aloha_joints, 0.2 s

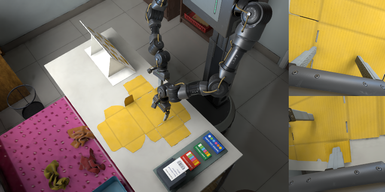R joints 20 18 -66 89 -28 -55 92, 398 -34 43, 29 27 -92, 11 -96 -25, 0. L joints 29 11 -55 65 -38 -59 88, 510 110 23, 25 0 -97, 1 -100 0, 110. Torso joints 937. Base. Camera 962 822 1522, -25 -48 -84, -83 55 -7
[0.514, 0.198, -0.962, 1.134, -0.668, -1.029, 1.544, 1.00, 0.355, 0.320, -1.153, 1.552, -0.484, -0.962, 1.607, 0.00, 0.937, 0.000, 0.000, 0.000]

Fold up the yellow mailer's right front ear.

[0.475, 0.224, -0.837, 1.274, -0.824, -1.135, 1.616, 0.64, 0.363, 0.307, -1.055, 1.649, -0.689, -1.083, 1.732, 0.36, 0.937, 0.000, 0.000, 0.000]
